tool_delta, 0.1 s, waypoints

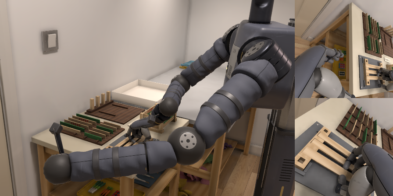R -18 596 1083, -9 100 -2, -89 -7 46, 6, tips 18 31 107, 18 60 108, 7 45 63, -10 43 56, -22 42 50. L -163 497 812, 59 26 77, 77 -49 -42, 96, tips 15 12 123, 21 -106 124, 4 -106 125, -13 -107 122, -28 -104 102. Camera 609, 1 34 94, 100 -4 0

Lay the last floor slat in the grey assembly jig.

R500501501499500500494t501505497i501494498m500498500r500499500l501500500 L500500499500499500500
